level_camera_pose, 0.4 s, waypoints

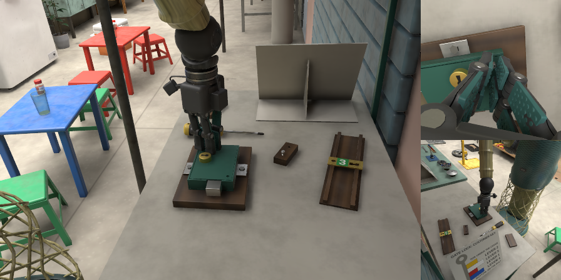R -38 416 676, -1 100 0, 58 0 81, 8. Camera 1276, -4 52 85, 100 8 0
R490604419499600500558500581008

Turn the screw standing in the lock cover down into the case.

R491604421499600500479500598023
